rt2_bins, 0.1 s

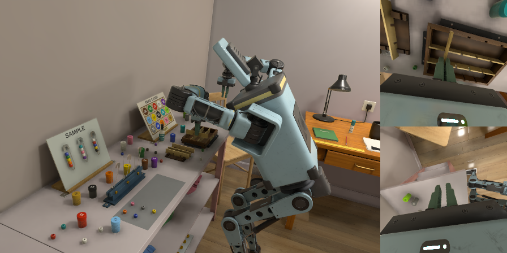R 380 -424 182, 0 -1 -100, -100 2 0, 13. L 405 -3 60, 0 0 -100, -1 -100 0, 3. Base. Camera -43 1348 677, 32 -87 -38, -92 -37 8

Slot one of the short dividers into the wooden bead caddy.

0 128 128 128 128 128 128 225 127 128 126 128 128 128 255 128 128 128
